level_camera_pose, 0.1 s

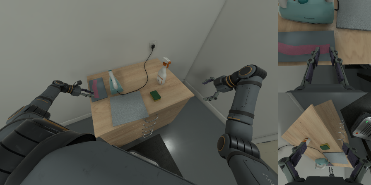R 425 475 383, -26 91 32, -20 27 -94, 106. L -408 635 482, 62 74 27, 40 0 -92, 30. Camera 693, 0 79 62, 100 0 0
R606619346474591532480527406106 L398659370562574527540500408030

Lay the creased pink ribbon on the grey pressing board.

R606619346473591532479527406106 L400659371
